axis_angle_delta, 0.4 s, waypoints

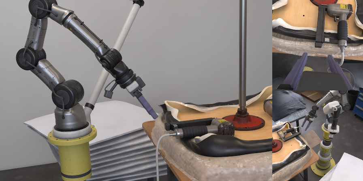R 262 130 101, 41 34 -85, 70 -71 5, 53. Camera 943 -994 529, -53 81 -25, 84 54 -6

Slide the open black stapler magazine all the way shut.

position: -0.6 -0.5 1.9; rotation: 0.97 -0.06 0.25 0.1; gripper: 8.0
